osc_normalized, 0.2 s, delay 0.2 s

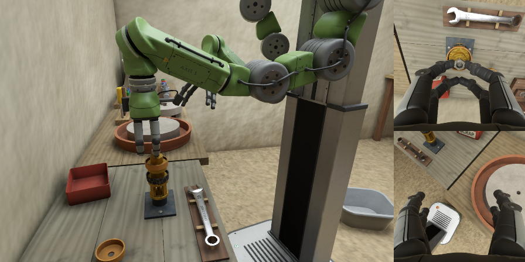R 329 -192 184, 46 35 -82, 50 -86 -9, 126, tips 18 -74 147, 18 74 147, -18 74 147, -18 -74 147. L 576 122 165, 0 0 -100, 16 99 0, 13, tips 18 15 146, 18 -15 146, -18 -6 143, -18 5 142. Base. Camera 670 680 425, -35 -87 -36, -93 37 -1

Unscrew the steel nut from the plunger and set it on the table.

[0.000, 0.000, 0.000, 0.000, 0.000, 0.000, -1.00, 0.000, 0.000, 0.000, 0.000, 0.000, 0.000, 0.000, 0.000, 0.000, 0.000, 0.000, 0.000, -0.022, 0.039, 0.001, 0.000, 0.002, 0.656, 1.00, 0.000, 0.000, 0.000, 0.000, 0.000, 0.000, 0.000, 0.000, 0.000, 0.000, 0.000, 0.000, 0.000, 0.000, 0.000]
